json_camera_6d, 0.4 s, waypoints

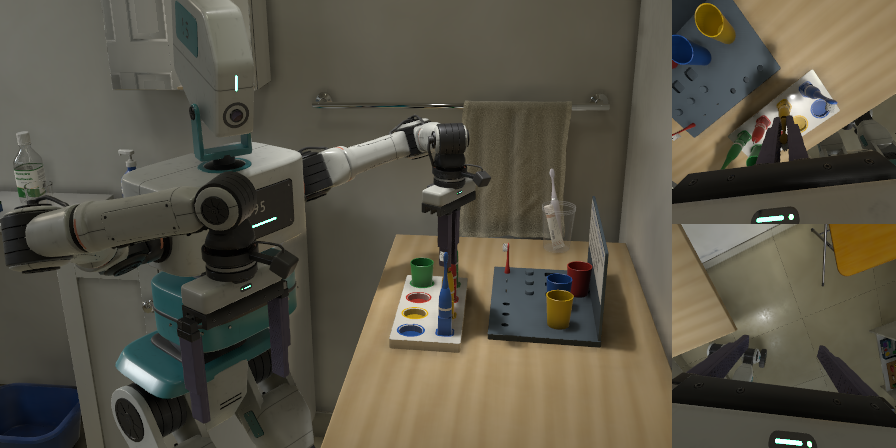R -123 215 1056, 4 94 35, -67 28 -69, 128. L 234 74 1680, 3 93 35, -66 29 -70, 11. Base. Camera 816, -4 -94 -35
{"right": {"position": [-0.123, 0.215, 1.056], "rotation": [0.743, 0.209, -0.636, -0.668, 0.283, -0.688], "gripper": 0.128}, "left": {"position": [0.234, 0.074, 1.680], "rotation": [0.754, 0.209, -0.623, -0.656, 0.287, -0.698], "gripper": 0.011}, "base": [0.000, 0.000, 0.000]}

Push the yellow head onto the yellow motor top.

{"right": {"position": [-0.123, 0.215, 1.056], "rotation": [0.743, 0.209, -0.636, -0.668, 0.283, -0.688], "gripper": 0.128}, "left": {"position": [0.234, 0.078, 1.681], "rotation": [0.754, 0.207, -0.623, -0.656, 0.287, -0.698], "gripper": 0.000}, "base": [0.000, 0.000, 0.000]}
